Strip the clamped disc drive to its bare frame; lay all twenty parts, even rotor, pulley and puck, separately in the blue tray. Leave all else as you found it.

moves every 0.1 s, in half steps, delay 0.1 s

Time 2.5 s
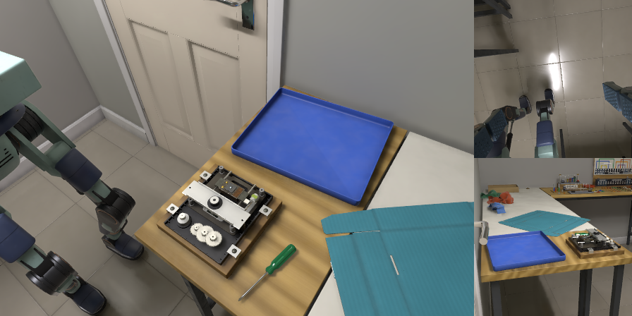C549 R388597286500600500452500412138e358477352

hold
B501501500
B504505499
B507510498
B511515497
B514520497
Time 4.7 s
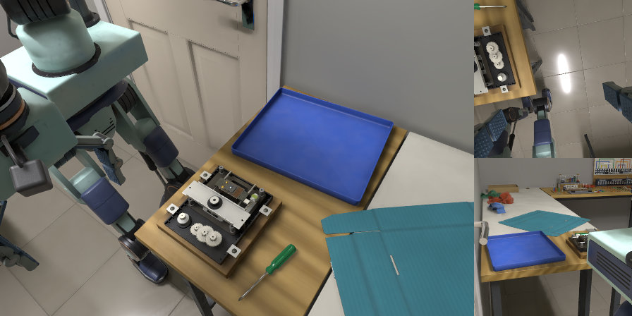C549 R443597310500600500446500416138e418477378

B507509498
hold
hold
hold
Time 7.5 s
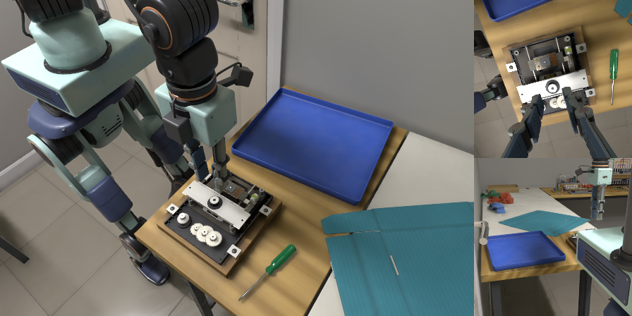C549 R485613338500600500580500441032e433482376

R495540497
R498554499
R500554500
R500542500
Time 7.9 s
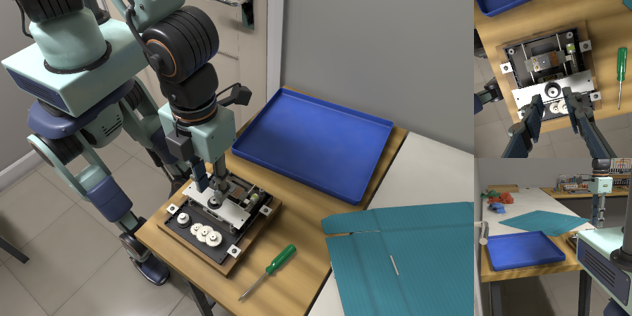C549 R484622338500600501580501440032e436485372

R498528500
R500518500
R500508500
hold
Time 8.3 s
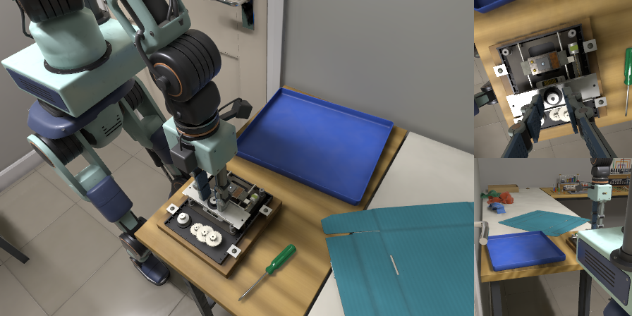C549 R484628338500600501580501440032e439488369

R500500500
hold
R500500500500500500468
hold
hold
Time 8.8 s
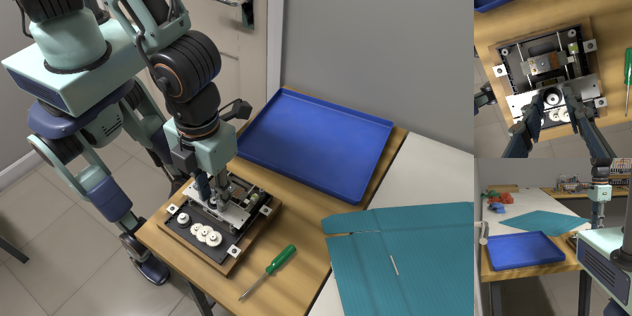C549 R484628338500600500580500440029e439488369

hold
hold
hold
hold
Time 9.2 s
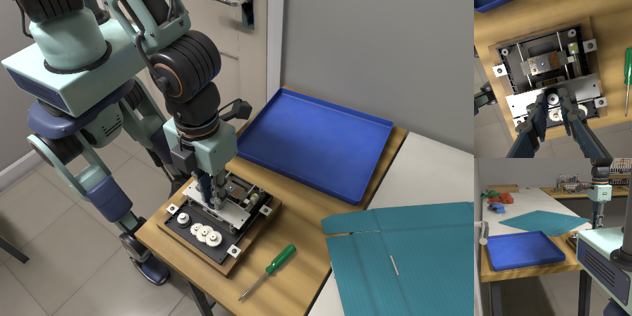C549 R484628338500600500580500440018e439488369

hold
R500488500
R503478503
R517470512
R535472526
R558482546500498500500
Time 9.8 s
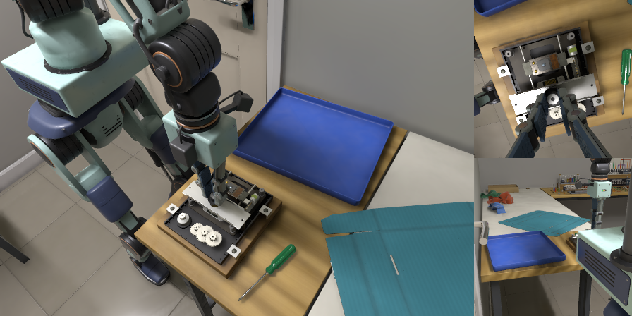C549 R485624339500600500580500440018e438486371

R576494560
R586500566500498500500
R588500567500496500500
R586500568500496498500
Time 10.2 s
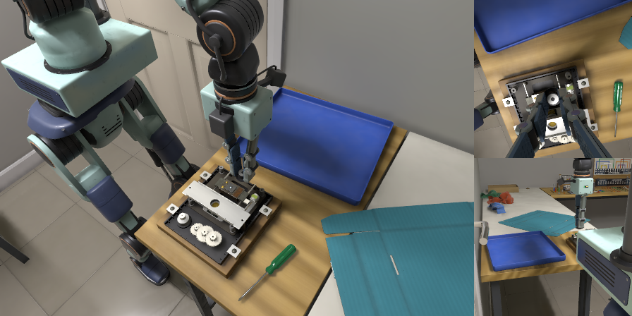C549 R500622351500600500581500441018e446487376

R584500566500496498500
R586502568
R586504566501498498500
R586506566501496498500
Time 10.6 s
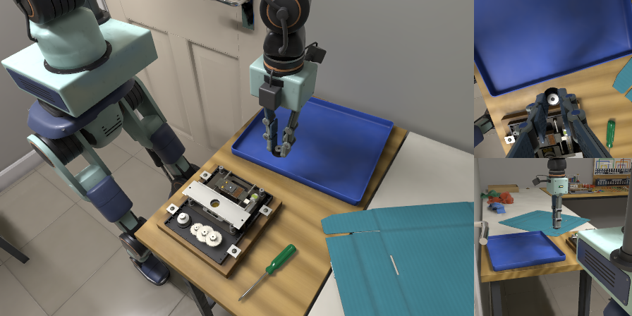C549 R519622366499600500583500444018e457491381

R583508564
R584512566500496500500
R584518566
R583526564500496498500
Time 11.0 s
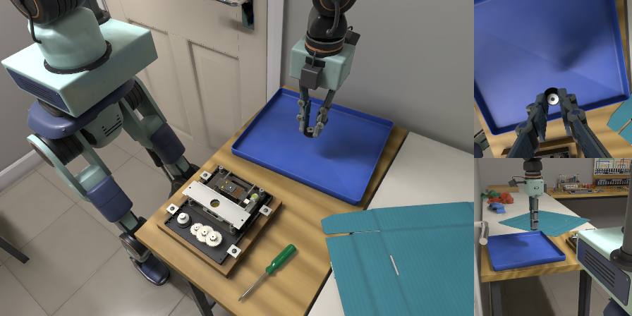C549 R537623380499600500584501446018e468499386

R581536561
R568548553
R553558543500498498500
R533556525
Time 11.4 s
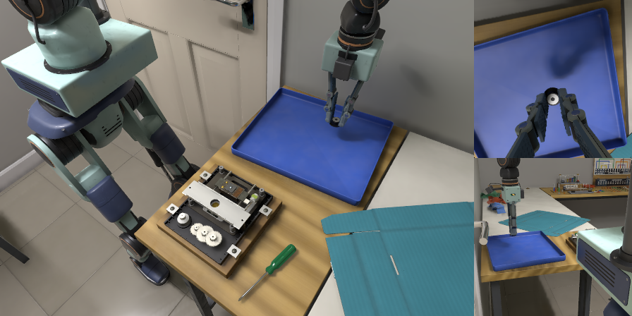C549 R554631393499600500585501447018e481512393

R515546511
R504532501
R502518500
R500508500
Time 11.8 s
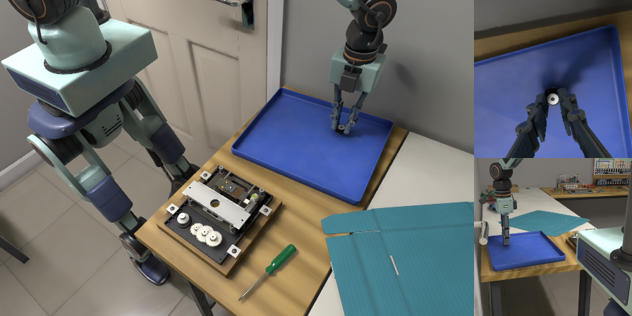C549 R558641397500600500585500448018e486521394

R500502500
hold
hold
R500502500500500500529
hold
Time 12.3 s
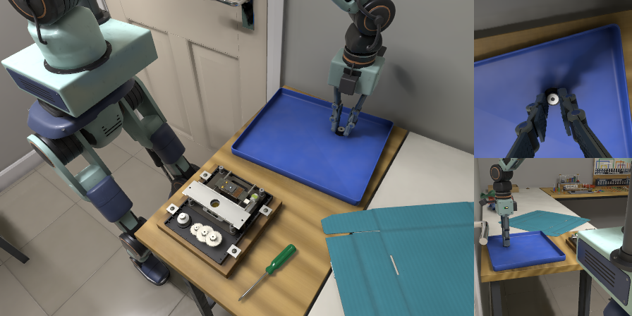C549 R559642397500600500585500448018e487521394

hold
hold
hold
hold
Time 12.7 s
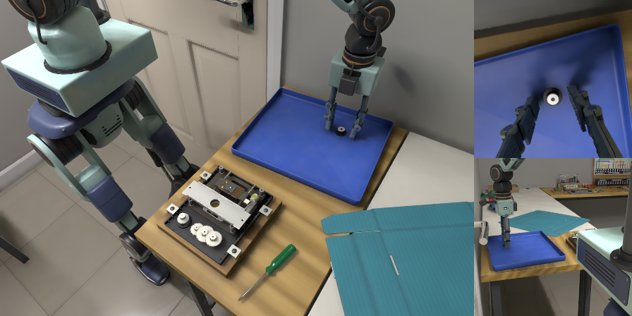C549 R558642397500600500585500448048e487521394

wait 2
R500484500
R495466497500502500500
R480444484500512500500
R460434469500526500500
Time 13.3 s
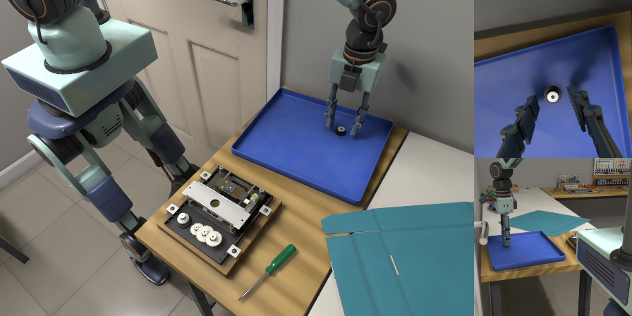C549 R558639397500600500585499447048e485519394

R439440451502542500500
R421456439502554501500
R416474432500558502500
R414482432500560502500
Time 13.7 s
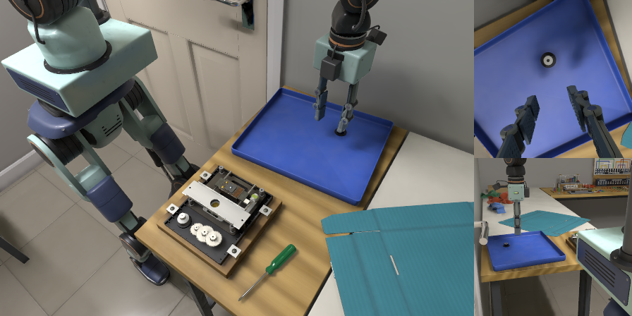C549 R546627387501600500566499425048e475504391

R410488433500560502500
R411492431500558502500
R411498431500558502500
R414500432500558502500
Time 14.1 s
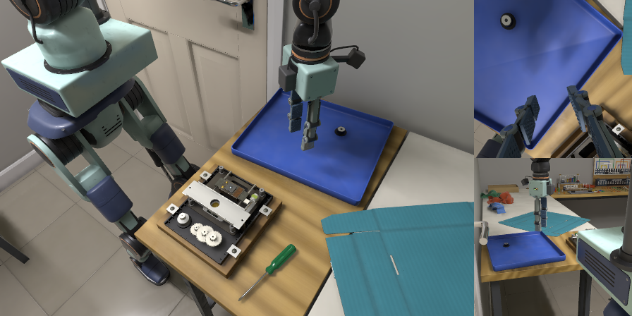C549 R527624372501600500527500404048e464494389

R411500431500560502500
R414498432500558500500
R411500431500558500500
R414500432500556502500
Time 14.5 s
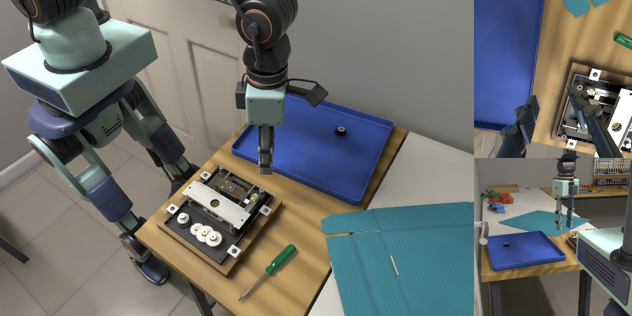C549 R508624357501600500482500402048e455488386

R413500430500554502500
R419504437500546500500
R437514453498528500500
R460524469499512502500
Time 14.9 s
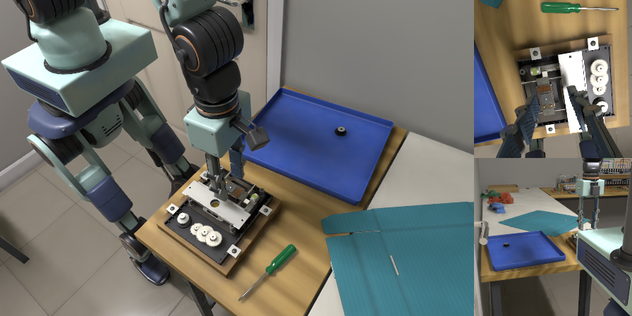C549 R489624342501600500445501416048e448486381

R482526484
R494522493
R500512500500500500500
hold
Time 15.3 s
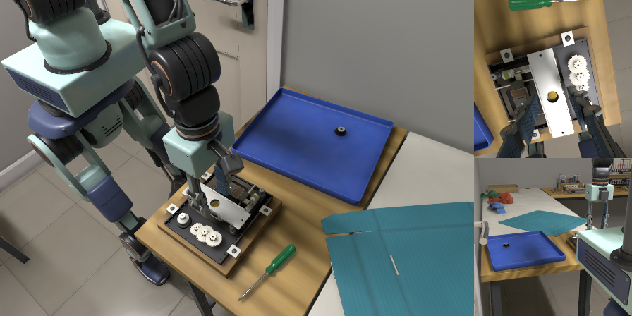C549 R484629338500600500441500419048e449488377

hold
R500500502500500500460
R500500500500500500460
R502500500500500500460
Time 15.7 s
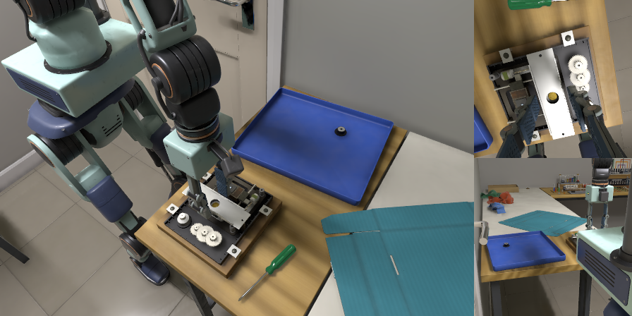C549 R484629338500600500440500420047e449488377

R500500500500500500461
hold
hold
hold
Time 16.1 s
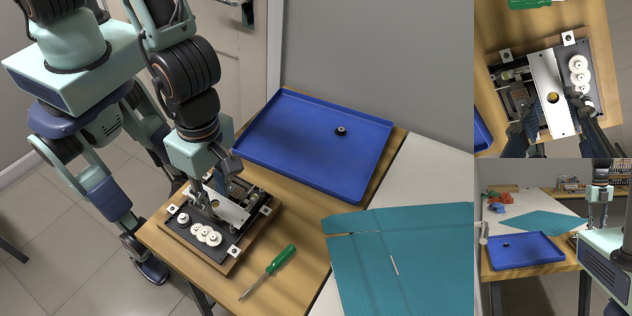C549 R484629338500600500440500420037e449488377

hold
R500490500
R502478501
R510470514
R522472530
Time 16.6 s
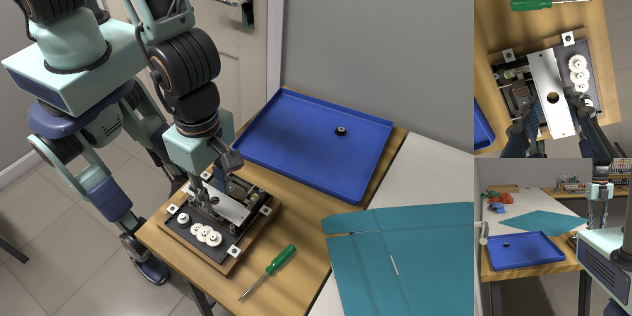C549 R484626338500600500440500420037e448487378

R538482555500498500500
R553492576
R559500584500498500500
R559500584500496500500
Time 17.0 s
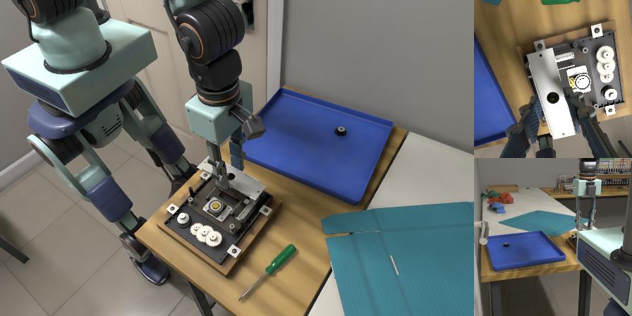C549 R493623352500600500441500419037e449485386

R559500584
R560500586502496500500
R560502586502496500500
R560504586502496500500
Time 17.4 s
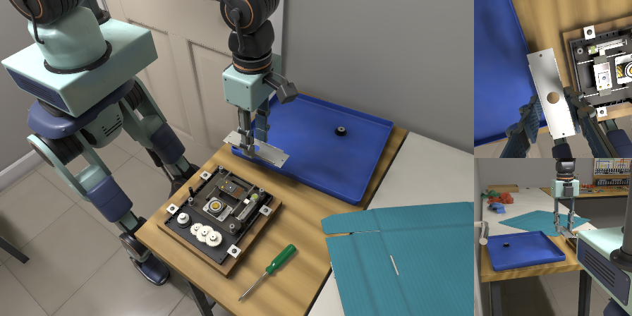C549 R506623370500600500444500417037e455485395

R559508584500496500500
R561510584
R559514582502498500500e536522545
R557518583501496498500e537526543
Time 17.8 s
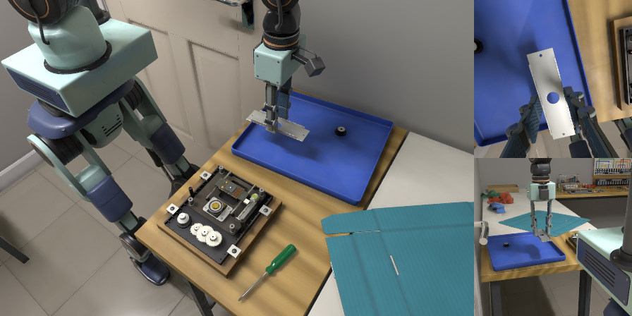C549 R519625389499600500445499416037e462488403

R557528583
R554536578500496498500
R546548563
R535556549502498500500
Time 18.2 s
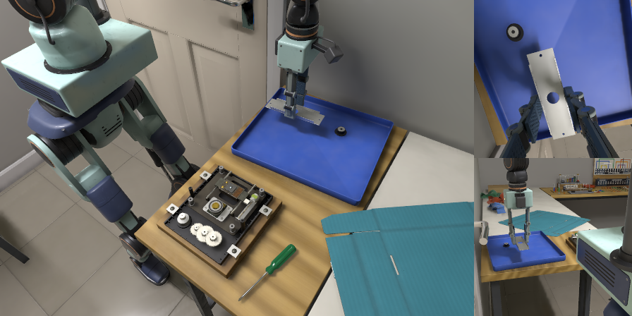C549 R531632406500600500448499415037e471495412

R522554530
R510542514
R501528504
R500518500
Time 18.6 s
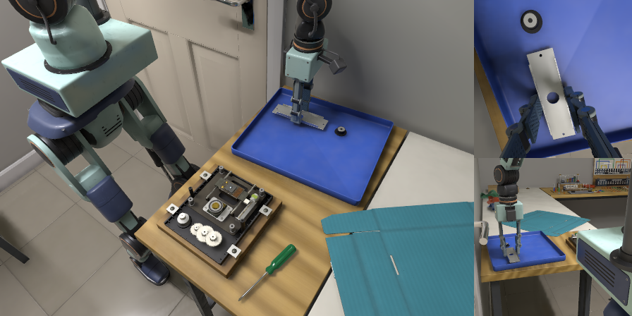C549 R535642412500600500448500415037e479504415

R500508498
R500502498
hold
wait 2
R500500500498500500510
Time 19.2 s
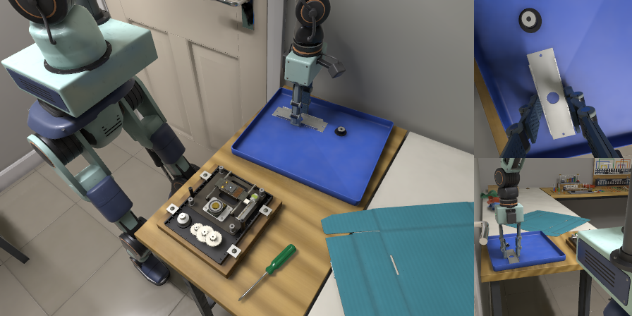C549 R535644411500600500448500415037e480505415

R500500500500500500508
hold
R500500498500500500500
R500500500
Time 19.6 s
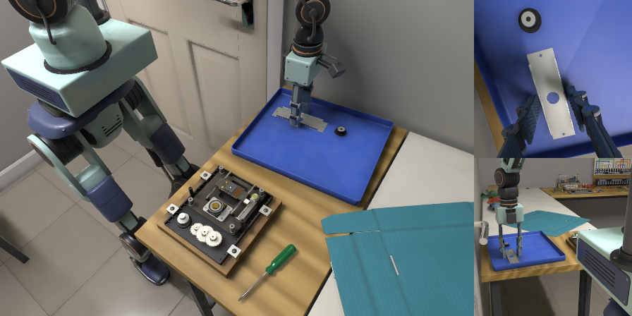C549 R535644411500600500448500415045e480505415

hold
hold
R500486500
R497470497
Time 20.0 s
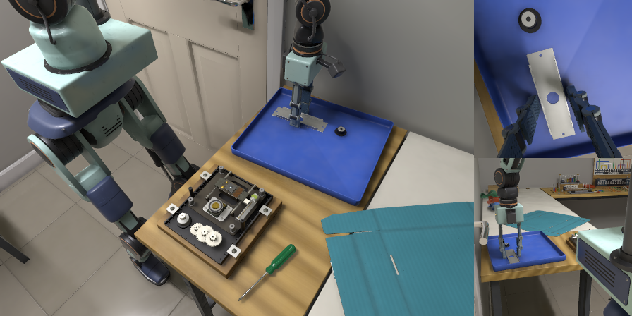C549 R535644411500600500448500415045e480505415

R487450480
R474440461
R459446440500502500500
R445462425500504500500
